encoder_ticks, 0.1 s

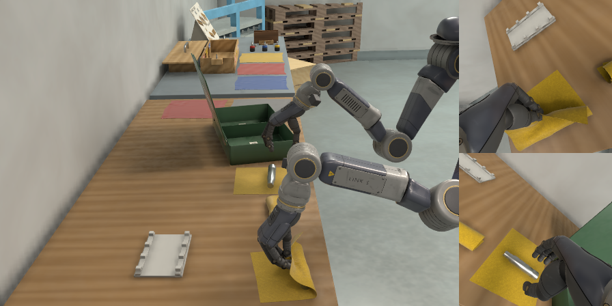R joints -23 41 16 92 -15 -95 1, 575 -116 952, -1 0 -100, 100 0 -1, 50, tips 15 14 124, 21 79 126, 4 79 125, -12 80 122, -28 81 109. L joints 42 61 -49 60 41 -90 9, 579 366 883, -37 -6 -93, -92 -13 37, 0, tips 16 -46 125, 23 -53 127, 3 -46 124, -13 -47 121, -27 -49 110. Torso joints 565. Base. Camera 621 1350 1542, 7 -92 -38, -100 -6 -4
1783,2519,2234,3096,1876,972,2061,50,15,14,124,21,79,126,4,79,125,-12,80,122,-28,81,109,2529,2739,1494,2736,2512,1026,2146,0,16,-46,125,23,-53,127,3,-46,124,-13,-47,121,-27,-49,110,565,0,0,2048

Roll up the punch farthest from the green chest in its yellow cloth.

1783,2519,2234,3096,1876,972,2061,50,15,15,124,21,79,126,4,79,125,-12,80,122,-27,81,109,2511,2756,1494,2700,2515,1019,2140,0,19,-82,106,18,-28,115,5,-39,120,-13,-47,121,-27,-49,110,565,0,0,2048
